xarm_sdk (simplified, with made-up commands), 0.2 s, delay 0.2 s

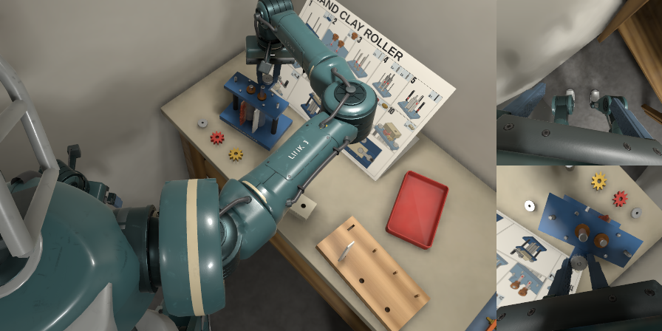R 538 -380 159, 0 0 -100, 4 100 0, 27. L 295 62 22, 17 -3 -98, -21 -98 -1, 110. Base. Camera -110 -255 981, 44 -6 -89, -8 -100 3
right.set_servo_cartesian([538.1, -379.7, 158.8, -179.9, -0.2, 177.6])
right.set_gripper_position(211)
left.set_servo_cartesian([295.2, 62.0, 21.5, -179.7, -9.9, -12.2])
left.set_gripper_position(850)
base.move(0.0, 0.0, 0.0)

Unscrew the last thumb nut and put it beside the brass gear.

right.set_servo_cartesian([539.3, -380.3, 159.6, -179.8, 0.1, 160.4])
right.set_gripper_position(326)
left.set_servo_cartesian([295.1, 62.3, 21.4, -179.6, -9.9, -12.2])
base.move(0.0, -0.1, 0.0)
